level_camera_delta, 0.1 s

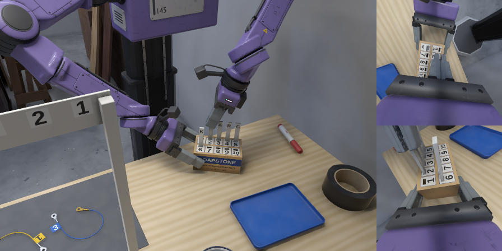R 43 553 612, 86 50 -11, -12 0 -99, 82. L 72 462 633, -34 94 4, 13 0 99, 4. Camera 588, 1 60 80, 100 -2 0

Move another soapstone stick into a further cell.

R500500500500500500494 L500500500500499500496
